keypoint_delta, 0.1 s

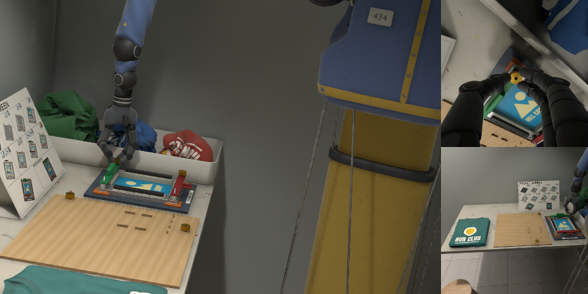R -237 728 2192, 0 100 0, 87 0 48, 13, tips 0 -18 177, 15 18 178, -15 17 178. Camera 803, 4 28 96, 99 -15 0

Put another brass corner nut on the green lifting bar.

R500499501507501516489501486t500510496i500493497m500491496
